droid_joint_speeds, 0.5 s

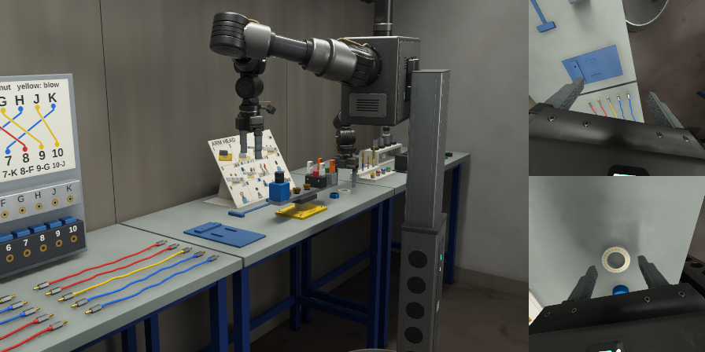R joints 69 66 -124 111 -41 -25 41, 306 -442 44, 0 0 -100, -100 7 0, 72. L joints 112 46 -119 135 -71 2 -135, 390 300 302, 0 0 -100, -76 65 0, 110. Torso joints 938. Base. Camera -407 1847 613, 43 -88 -22, -90 -43 -1

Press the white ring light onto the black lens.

[-0.09, -0.06, 0.00, -0.11, 0.10, 0.01, -0.05, 0.34, 0.00, 0.00, 0.00, 0.00, 0.00, 0.00, 0.00, 0.00, 0.000, 0.000, 0.000, 0.000]
